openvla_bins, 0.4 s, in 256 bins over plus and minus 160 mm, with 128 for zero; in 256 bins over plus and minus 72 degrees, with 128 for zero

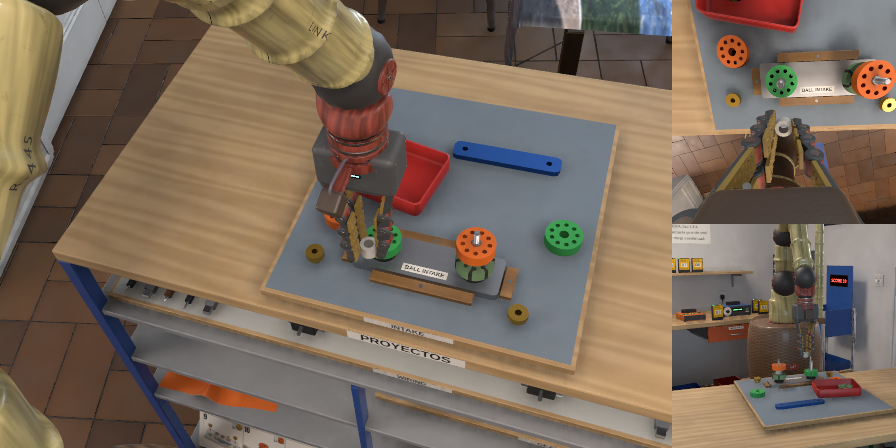R 40 21 937, 10 61 78, 94 21 -28, 20. Camera 868, -9 -62 -78

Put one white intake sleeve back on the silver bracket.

138 90 137 128 128 128 27
